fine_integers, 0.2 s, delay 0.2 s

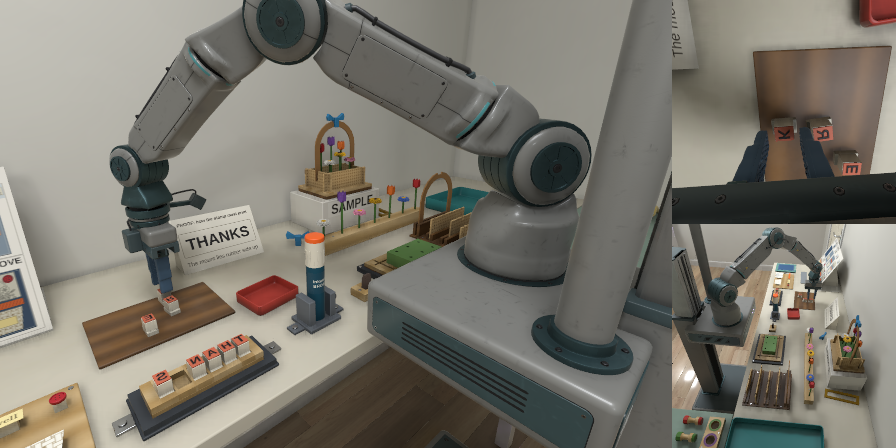R 528 402 51, 1 0 -100, -100 -6 -1, 32. Base. Camera -141 550 385, 71 -62 -34, -66 -75 0
52831,40217,5068,-22784,21535,-54,3216,0,0,0

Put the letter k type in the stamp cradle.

52890,40316,3974,-22780,21542,-54,3216,5,0,-2
